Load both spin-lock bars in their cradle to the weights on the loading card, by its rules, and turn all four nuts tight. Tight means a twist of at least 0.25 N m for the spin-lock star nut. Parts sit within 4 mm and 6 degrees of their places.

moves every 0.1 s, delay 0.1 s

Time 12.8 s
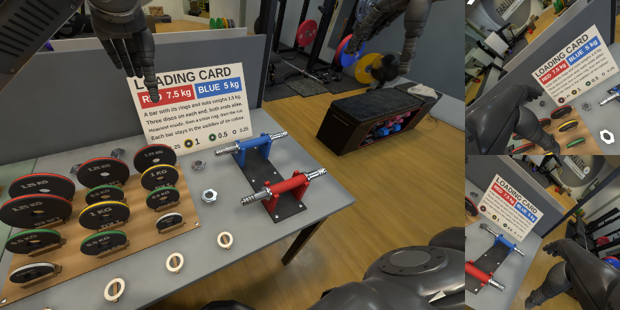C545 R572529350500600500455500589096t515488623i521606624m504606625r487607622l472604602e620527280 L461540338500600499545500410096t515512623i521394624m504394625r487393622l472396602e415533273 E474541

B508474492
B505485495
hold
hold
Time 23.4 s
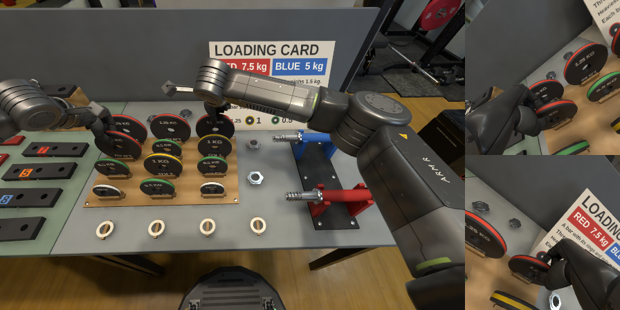C552 R486601364500600500497500600000t515536624i516558626m506544566r491540559l479539553e563557312 L411601345500600500503500400000t515464624i517442625m506456568r490460561l479460555e368549254 E498547

R513463495501494501500 L507461497501506500500i505528486m500500497r500499497l500500498
R523451491501491501500t504530486m500501498r499501499l500501499 L514447493501510500500
R534450485501488500500 L523439488501514500500
R543452482500486500500 L532444484500517500500m500499498r499499498l500499499
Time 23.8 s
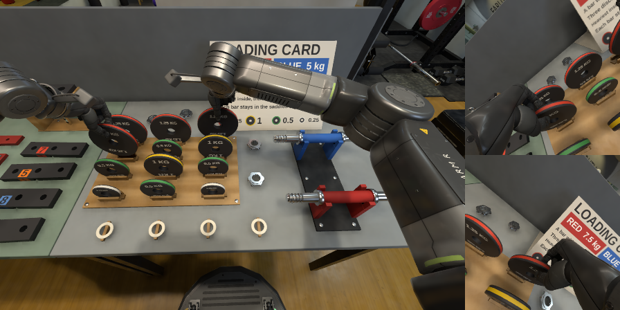C552 R492589362500600500488500599001t515536624i516558626m506545564r490541557l479541552e574551310 L415588343500600500493500400000t515465624i516442625m506456565r491459558l479460552e369545253 E498547

R549460481500484500500r500501499l500501499e551487485 L540453482500518500500
R552469481500484500500e554492480 L545466480500519500500
R554476480500484500500e556496475 L549473478500519500500m500499499r500498499l500499499
R554478478500484501500e554499471 L552479475500518500500e508489515
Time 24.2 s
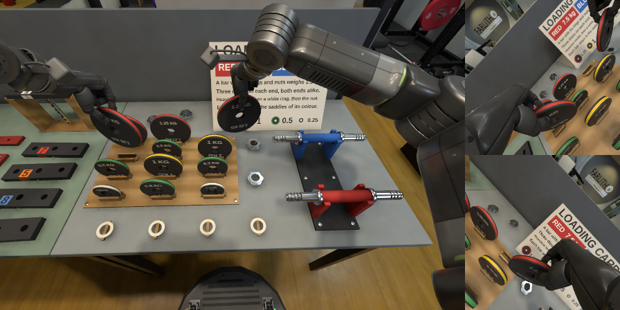C552 R514576354500600501465499594001t515536624i516558626m506545563r490542556l478542551e595548303 L432572336500600500466500406001t515464624i516442625m507455563r490458556l478459551e370541257 E498547

R555480477499485500500e551501468 L553484474500518500500e509489518
R556482477499485500500e548501464 L554488475500518499500e511490520
R556484477499485500500e545502461 L555492476500518499500e514491524
R555486477500484500500e542503458 L554495476500518500500e516492526
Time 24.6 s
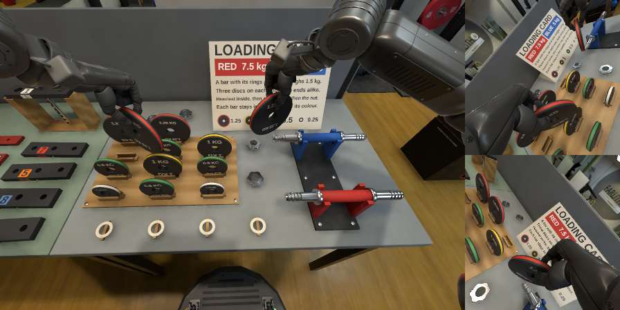C552 R532571347500600500448500586001t515536624i516558626m506545563r490542556l478542551e614548289 L450569327500600500446500416001t515464624i516442625m507454563r490457556l478458551e374537265 E498547

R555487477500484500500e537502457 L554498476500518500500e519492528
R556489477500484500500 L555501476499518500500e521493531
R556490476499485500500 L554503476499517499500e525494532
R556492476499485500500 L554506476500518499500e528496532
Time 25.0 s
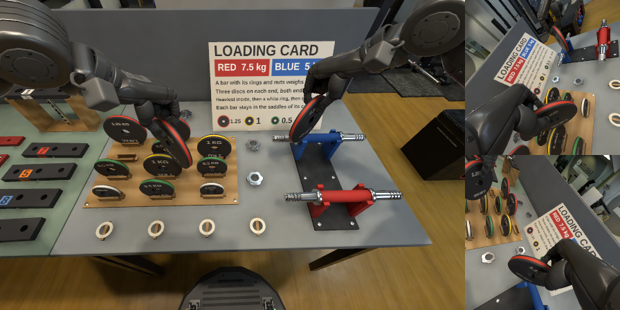C552 R554568338500600501431499573001t515536624i516558626m506545563r490542556l478542551e627550272 L471570319499600500427499431001t515464624i516442625m507454563r490457556l478458551e382535277 E498547

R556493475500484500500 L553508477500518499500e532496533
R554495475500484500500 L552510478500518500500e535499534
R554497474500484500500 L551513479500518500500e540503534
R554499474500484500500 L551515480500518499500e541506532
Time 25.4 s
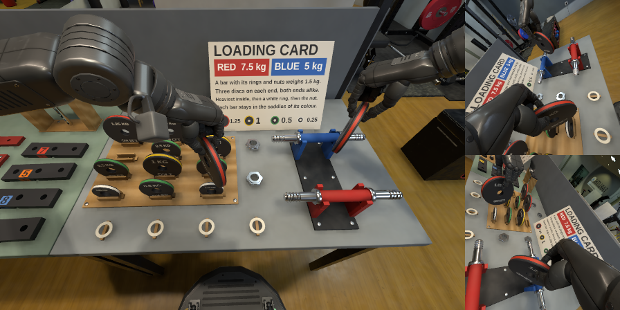C552 R576567329499600501418499557001t515536624i516558626m506545563r490542556l478542551e634550254 L493575310499600500413499451001t515464624i516442625m507454563r490457556l478458551e395534291 E498547

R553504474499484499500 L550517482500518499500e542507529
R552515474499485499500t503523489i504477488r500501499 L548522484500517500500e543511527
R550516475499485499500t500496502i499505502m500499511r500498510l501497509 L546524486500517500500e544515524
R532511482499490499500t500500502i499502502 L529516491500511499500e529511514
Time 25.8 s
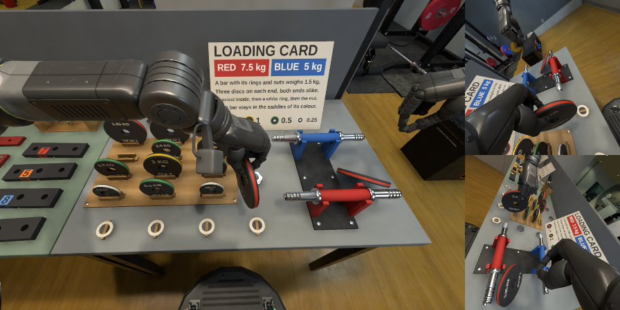C552 R598570319499600500408499538000t515542622i517551624m506545563r490542556l478542551e637549242 L513585304499600500403499474001t515464624i516442625m507454563r490457556l478458551e413539303 E498547

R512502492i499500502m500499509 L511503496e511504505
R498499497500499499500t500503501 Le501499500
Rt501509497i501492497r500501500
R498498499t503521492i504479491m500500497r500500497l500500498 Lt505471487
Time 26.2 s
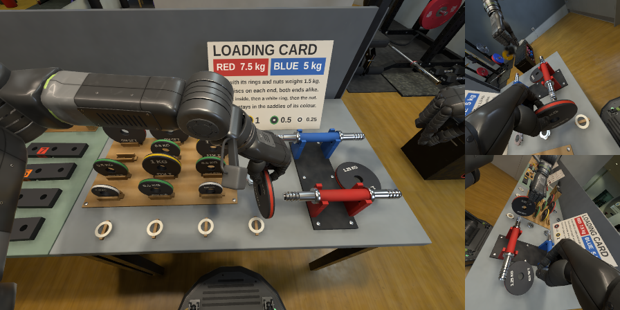C552 R603572316500600500405500532000t515541625i516553626m506543574r490540566l479539560e637549240 L518588302500600499402500481001t515464624i516442625m507454563r490457556l478458551e415541304 E498547

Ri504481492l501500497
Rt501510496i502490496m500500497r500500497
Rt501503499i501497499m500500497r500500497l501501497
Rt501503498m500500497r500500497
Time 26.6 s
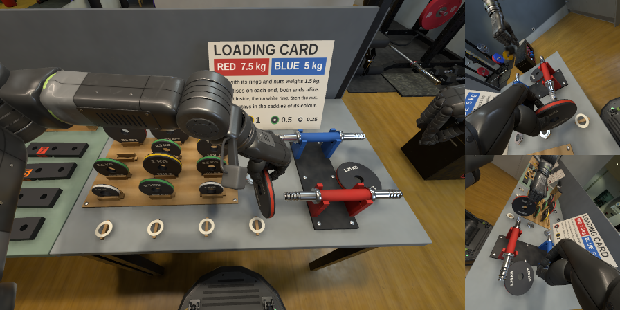C552 R603572316500600500405500532000t514542624i517552625m506543571r490540563l479539557e637549240 L518588302500600499402500481001t515464624i516442625m507454563r490457556l478458551e415541304 E498547

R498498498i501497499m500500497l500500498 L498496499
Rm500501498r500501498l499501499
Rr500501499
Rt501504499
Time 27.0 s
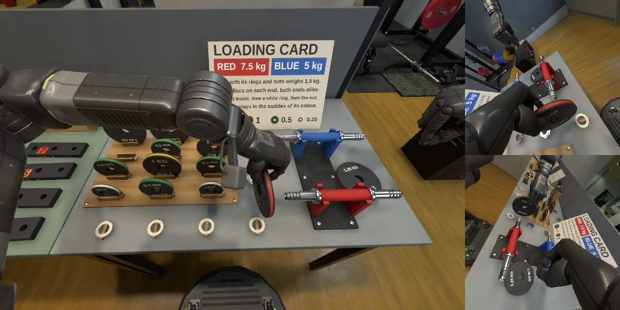C552 R603572316500600500405500532000t514541624i517553626m506544567r490541560l478540554e637549240 L518588302500600499402500481001t515464624i516442625m507454563r490457556l478458551e415541304 E498547

R495498501499502502500t501499500i500501500m500500501r500500501l501500501
R489498506496504506500t500484502i498516502m500499504r500500502l500500502
R478498514490509514500t500473501i498526501m500500506
R468498523484514521500t500468500i499527500m500500506r500500502l501498503
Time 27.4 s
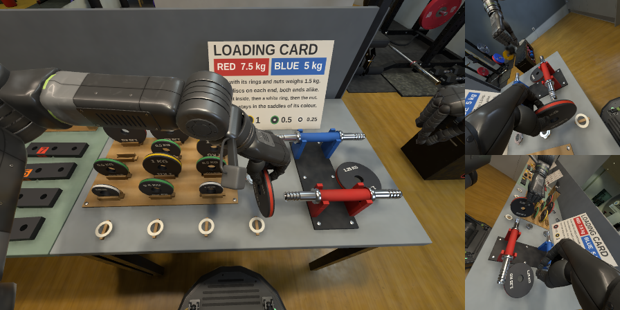C552 R599571319491599494408494538012t515528625i516566627m506544571r490541561l478541556e637549244 L518588302500600500402500481001t515464624i516442625m507454563r490457556l478458551e415541304 E498547

R460497530479519526500i499522499m500500503r500500502l501498503 L499495499
R458495534476520527500i499512499r500500502l501499503
R459493538473521526500r500500502
R461492541471521524500t500499500i500501499r500500502l500500501
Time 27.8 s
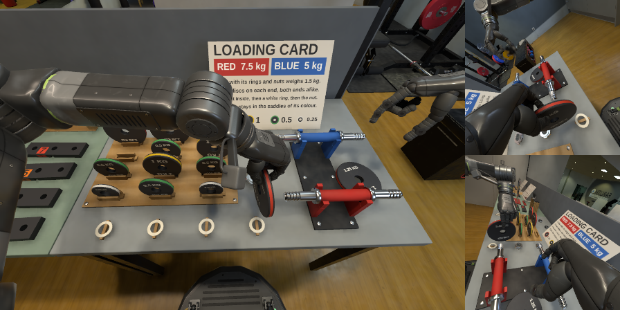C552 R584570329458587474423481561044t515507624i515587626m506544574r490541564l479539559e633554257 L518588302500600499402500481001t515464624i516442625m507454563r490457556l478458551e415541303 E498547

R461493545468521521500
R462494548467520518500r500499501e479506543
R460495551465519512500t500501500i500499500
R459495551465519504500
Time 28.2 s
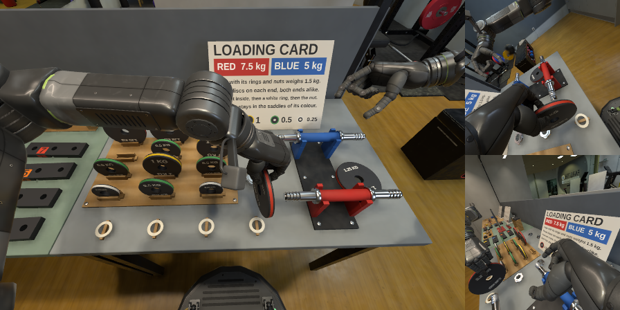C552 R568567347428555458448496585044t515506624i515587625m506544574r490540565l479539559e625557274 L518588302500600500402500481001t515464624i516442625m507454563r490457556l478458551e415540303 E498547

R462494543467517493500
R470491530470516483500
R486486510476516473500
R504481490483517466500e497456501
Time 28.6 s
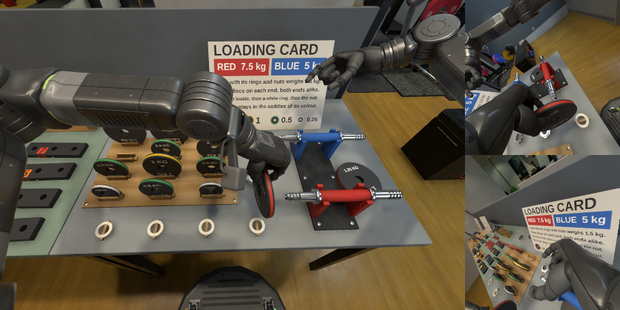C552 R555564362425547454475545586043t515507624i515587626m506544574r490540566l479539559e614548288 L518588302500600499402500481001t515464624i516442625m507454563r490457556l478458551e416540303 E498547

R522480471490519464500e514458479
R532484457495521463500
R536498447498523464500
R534515443499524466500
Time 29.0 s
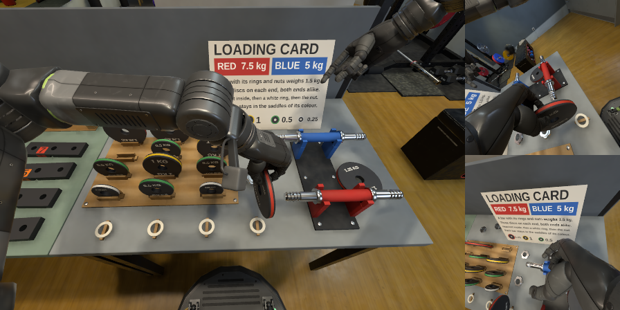C552 R564560352441572465517554582043t515507624i515587626m506544574r490540566l479539559e622535277 L518588302500600500402500481001t515464624i516442625m507454563r490457556l478458551e416540303 E498547

R529535445499526469500
R524551451498527473500
R520563459498528476500
R519571466499528479500e506514490
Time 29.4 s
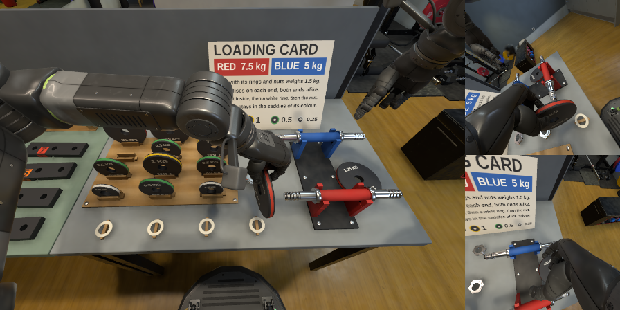C552 R577575333465592482564538566043t515507624i515586626m506544574r490540566l479539559e629538265 L518588302500600499402500481001t515464624i516442625m507454563r490457556l478458551e415541304 E498547

R520572474502527481500
R522570479505526482500
R520558484506522484500
R515540489505515488500
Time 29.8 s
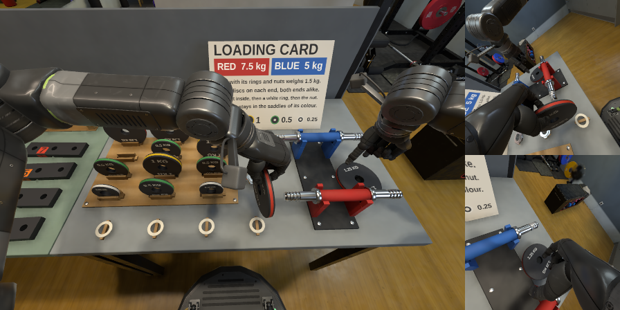C552 R588607323487599496593513535043t515507624i515586626m506544574r490540566l479539559e630545265 L518588302500600499402500481001t515464624i516442625m507454563r490457556l478458551e415541304 E498547

R508521494504508493500
hold
R500500498
hold
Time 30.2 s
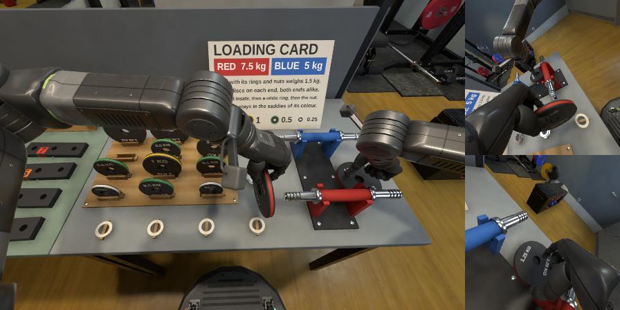C552 R590612322493600500595506529043t515507624i515586626m506544574r490540566l479539559e630547266 L518588302500600500402500481001t515464624i516442625m507454563r490457556l478458551e416541303 E498547

hold
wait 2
R498498499
R497498499
hold
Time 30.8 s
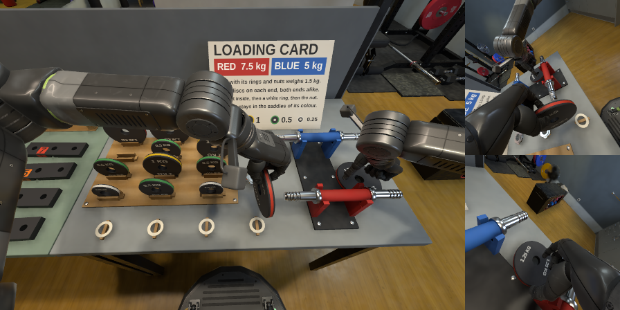C552 R590612322493600500595507529043t515507624i515586626m506544574r490540566l479539559e630547267 L518588302500600499402500481001t515464624i516442625m507454563r490457556l478458551e416541303 E498547

hold
hold
R499505499
R498512499500501500500
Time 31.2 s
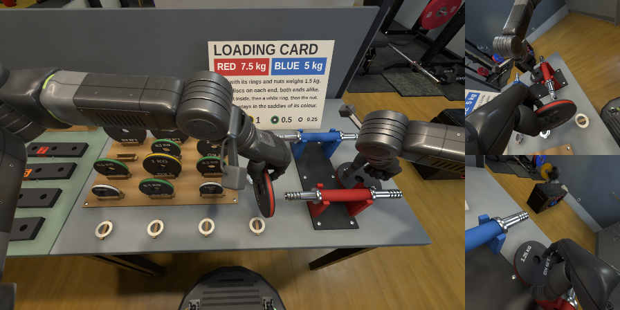C552 R590613322493600500595507529043t515507624i515586626m506544574r490540566l479539559e629547267 L518588302500600499402500481001t515464624i516442625m507454563r490457556l478458551e416541303 E498547

R498521499e497505506
R497525499e496505508
R498522499e496504507
R498514498
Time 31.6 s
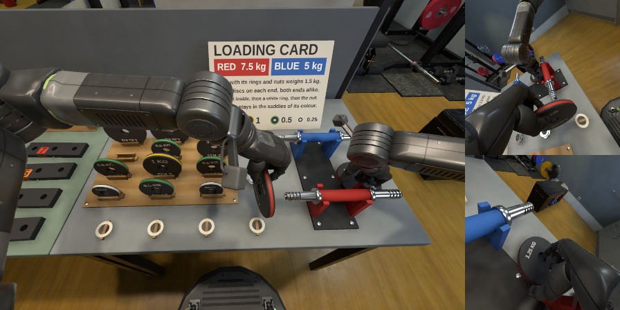C552 R589623322493600500596507528043t515507624i515586626m506544574r490540566l479539559e628549270 L518588302500600499402500481001t515464624i516442625m507454563r490457556l478458551e416541303 E498547

R499505499
Rt500502500i500498500
R499500499t500504500i500496500
R499500499t500504500i500496500
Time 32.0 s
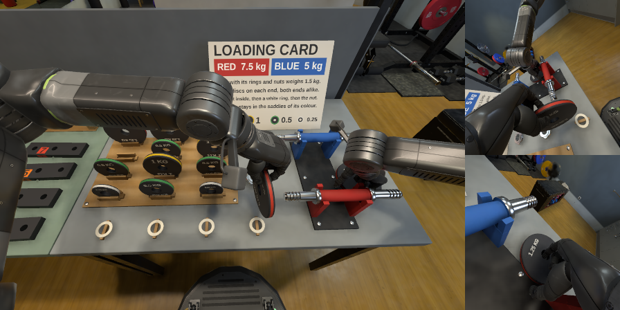C552 R589624322493600500596507528041t515508624i515585626m506544574r490540566l479539559e628550270 L518588302500600500402500481001t515464624i516442625m507454563r490457556l478458551e416541304 E498547

R499500499t500504500i500496500
Rt500504500i500495500
Ri500495500
Rt500503500i500495500
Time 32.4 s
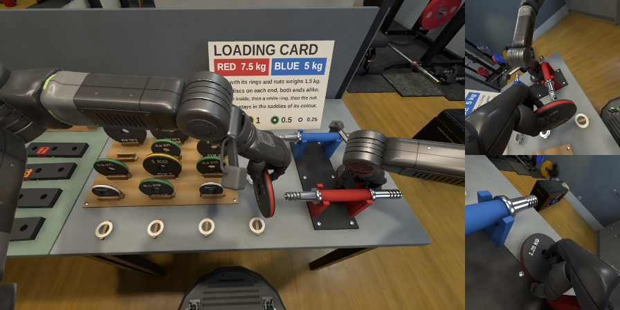C552 R589625322493600500596507528034t515513624i515580626m506544574r490540566l479539559e628550270 L518588302500600499402500481001t515464624i516442625m507454563r490457556l478458551e416541303 E498547

Rt500504500i500501500
Rt500504500i500501500
Rt501500500i500498500
Rt501511499i501485498m500500499r500501499l500500499
Rt502522496i503473495m500500497r500500497l501500497
Rt502531492i504468491
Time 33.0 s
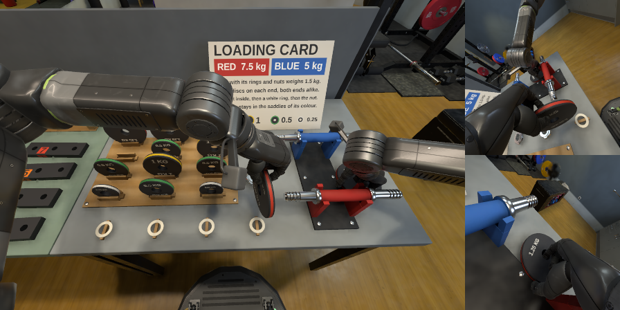C552 R589625322493600500596507528030t515516624i515578625m506544573r490540564l479539558e628550270 L518588302500600499402500481001t515464624i516442625m507454563r490457556l478458551e415541303 E498547

Rm500500497r500500497l501501497
Rt502532491i504468491m500500497r500500497l501500497
Rm500500497
Rm500500497r500500497l500500498
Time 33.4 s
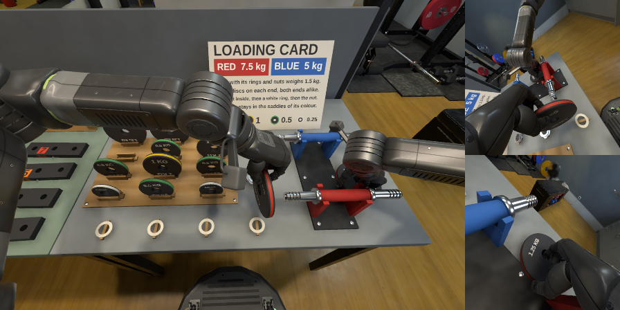C552 R589625321493600500596507528028t516517624i516578626m506544569r491540561l480539555e628550270 L518588302500600499402500481001t515464624i516442625m507454563r490457556l478458551e415541304 E498547

hold
Ri503467490m500500497r499501497l500501498
hold
R499497500500499501500m500500497
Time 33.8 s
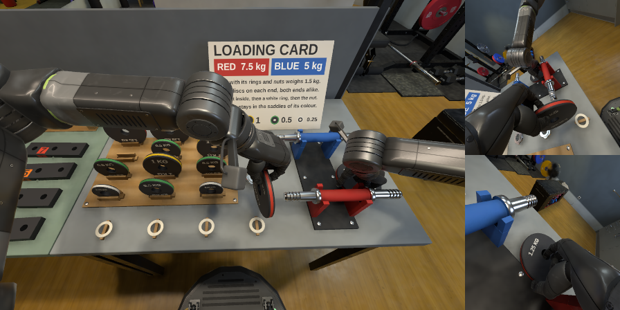C552 R589625322493600500596507528028t516517624i516578625m506544565r490540558l479540552e628550270 L518588302500600499402500481001t515464624i516442625m507454563r490457556l478458551e415541304 E498547

R500495500499499503500m500501498r500501499l500501499
R502491500498500507500
R504487500497500511500
R506484501496500514500i503468491r500501499l500501499
